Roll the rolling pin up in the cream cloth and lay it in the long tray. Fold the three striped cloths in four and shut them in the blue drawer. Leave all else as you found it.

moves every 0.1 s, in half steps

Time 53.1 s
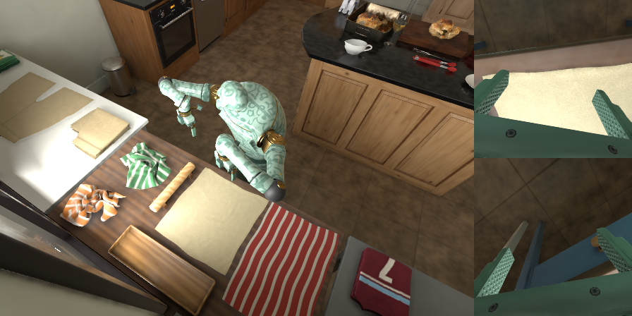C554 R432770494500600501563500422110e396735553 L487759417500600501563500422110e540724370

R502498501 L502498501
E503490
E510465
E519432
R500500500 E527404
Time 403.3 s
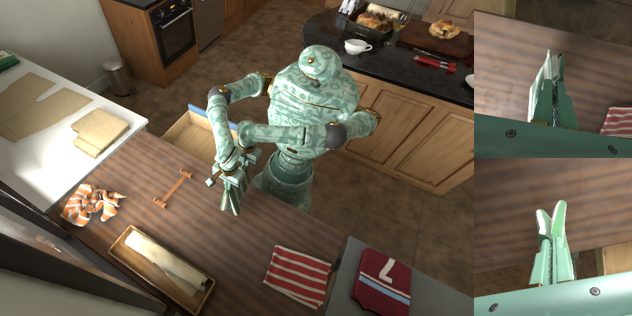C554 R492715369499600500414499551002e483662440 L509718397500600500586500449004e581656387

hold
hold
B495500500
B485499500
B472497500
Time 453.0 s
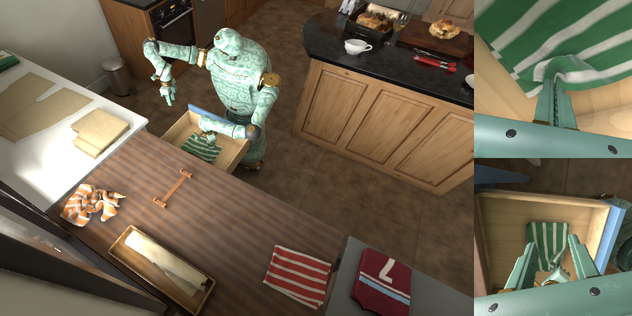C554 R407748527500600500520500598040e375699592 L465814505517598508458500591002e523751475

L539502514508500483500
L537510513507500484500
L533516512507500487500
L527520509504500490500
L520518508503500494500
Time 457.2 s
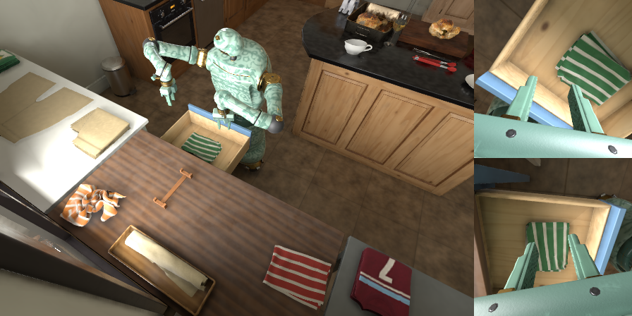C554 R407748527500600500520500598040e375699592 L484756486500600500400500502042e550724464

L515482490499482499500e517488499
Le506496500
L503498500
L501500501500500500500
hold
hold
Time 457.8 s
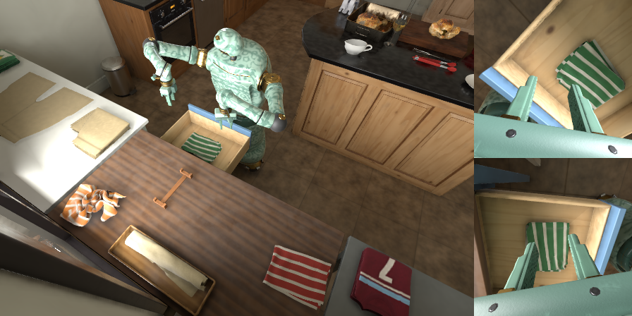C554 R407748527500600500520500598040e375699592 L486754484500600500400500493042e552722464

B500505500
B501514500
B502525500
B502535501
B502544501
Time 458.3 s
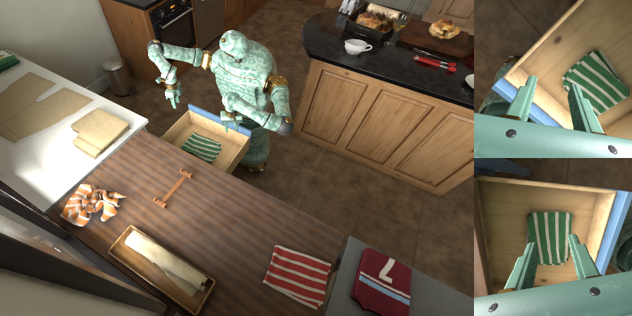C554 R416748520500600500520500598040e383699586 L496754478500600500400500493042e560722459

L503498500 B503551501
B504558501
B504563501
B504567501
B504568502
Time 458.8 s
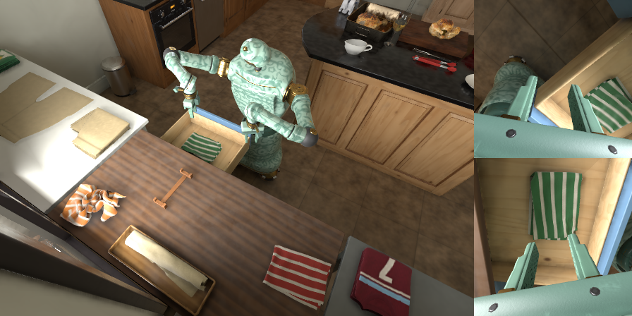C554 R444748501500600500520500598040e409699568 L523754459500600500400500493042e586722441

B504569502
B503568501
B503565501
B504561501
B504554501
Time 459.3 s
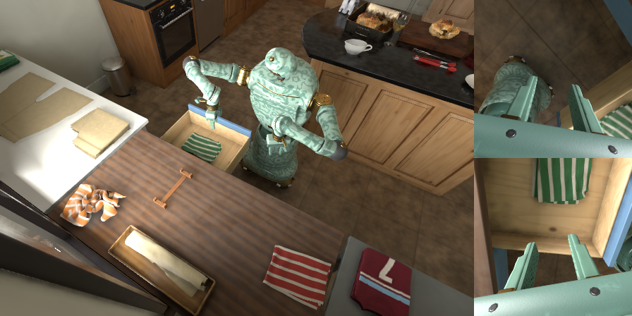C554 R473747481500600500519500598040e438699547 L553754439500600500400500492042e616722421

B503547501
B502538501
B501530501
B501519500
B501509500
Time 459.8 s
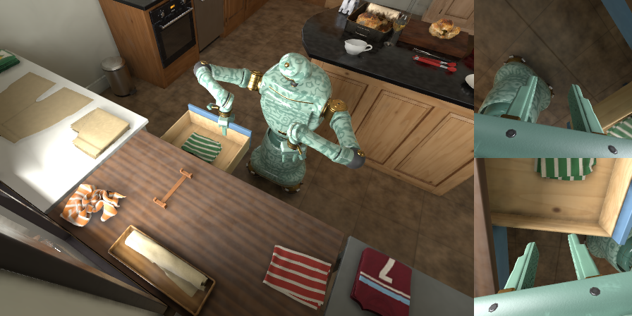C554 R487747471499600500519500598040e454699536 L566754430500600500400500492042e633722411

B501503500
B502503500
B504506500
B505510501
B507513501
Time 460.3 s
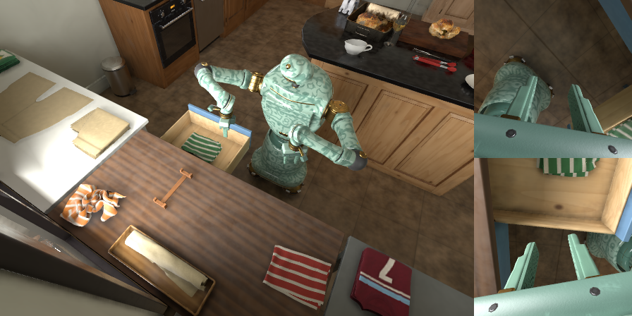C554 R488748468500600500519500598040e456699533 L568754426500600500400500492042e634722408

B509516500
B511518500
B512521500
B514523500
B515526500
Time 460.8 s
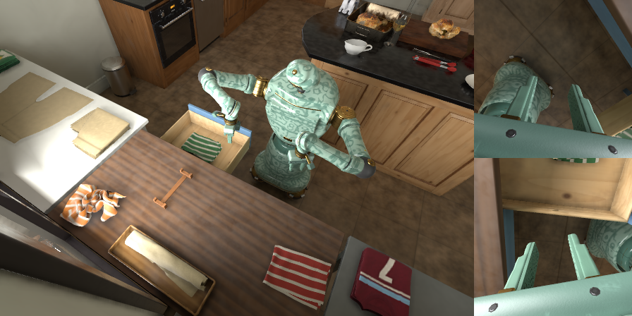C554 R495748457500600500519500598040e462699523 L574754415500600500400500492042e640722398

B517528501
B517529501
B518532501
B519533500
B521535500
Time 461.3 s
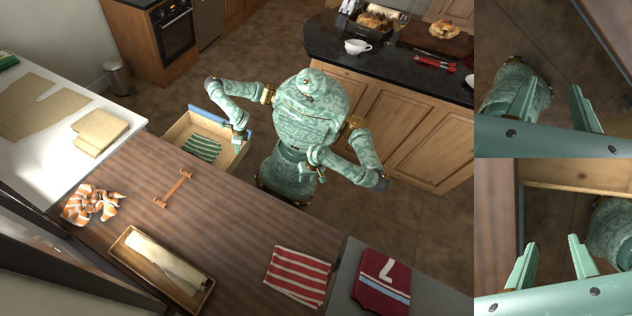C554 R504747440500600500519500598040e471699506 L584754398500600500400500492042e650722381

B521535501
B521536501
B521536501
B521536501
B521537500
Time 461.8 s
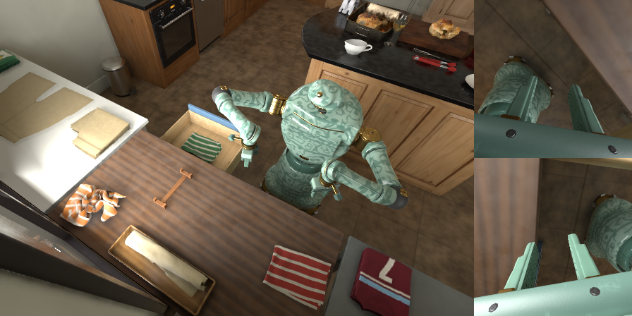C554 R515748420500600500518500598040e482699486 L595754379500600500400500491042e661722362

B521536500
B521536501
B520535501
B520534501
B519532500
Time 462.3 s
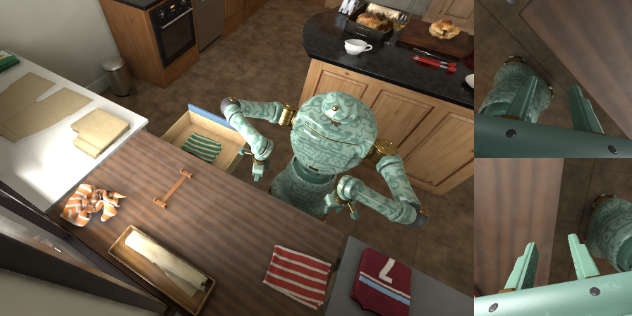C554 R526748400500600500518500598040e493699467 L607754359500600500400500491042e672722343

B519532500
B517530500
B516528501
B515525501
B514523501
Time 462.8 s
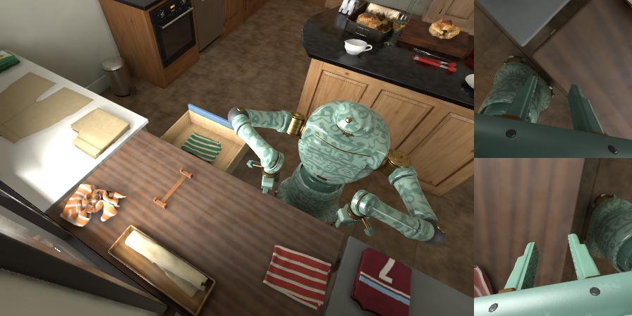C554 R535748385500600500518500598040e502699451 L615754344500600500400500491042e681722327

B512520500
B511518500
B509516500
B507513500
B505510500
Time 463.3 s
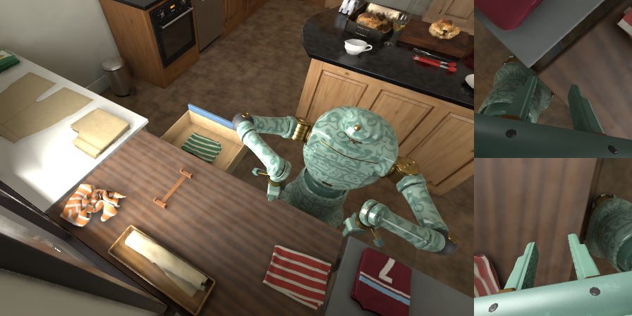C554 R540748377500600500518500598040e507699441 L620754336500600500400500491042e687722318

B504506501
B502503500
hold
hold
hold
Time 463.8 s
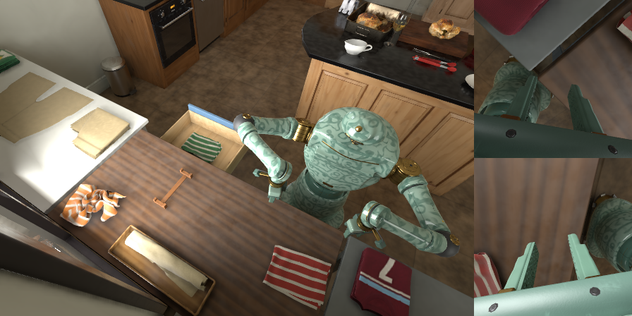C554 R541748375500600500518500598040e508699439 L621754334500600500400500491042e688722316

hold
E501498
E511481
E527452
E543423
E551408
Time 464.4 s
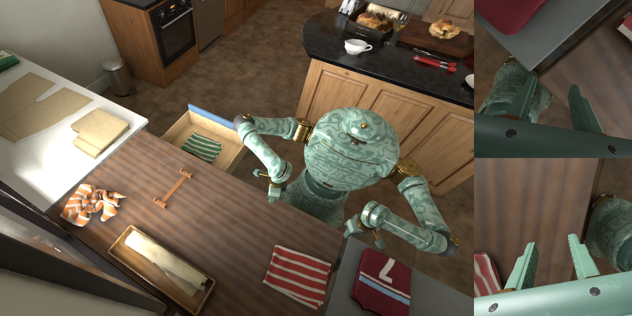C554 R541748375500600500518500598040e508699439 L621754334500600500400500491042e688722316

E546416
E531444
hold
hold
hold
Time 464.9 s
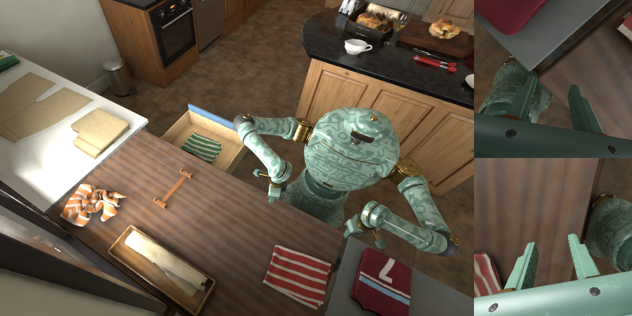C554 R541748375500600500518500598040e508699439 L621754334500600500400500491042e688722316

hold
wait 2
R504502488500502500500 L494500494500490500500
R508506472500504500500 L485504486500480500500
R511512456500504500500 L478508478500472500500
R512514451500506500500 L473508474500466500500e481494500
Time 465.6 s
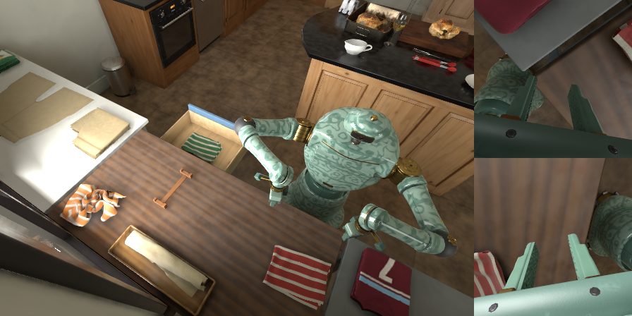C554 R542749370500600500520500598040e509699434 L618755332500600500402500479042e685723316

R513514448500508500500 L470506474500464500500
R515514447498506501503 L470506474498464501500
R514516445498506501500 L470508474498464501500
R514514445500506500500 L470508474499464503503
R515514447499508498500 L470508474499464503500
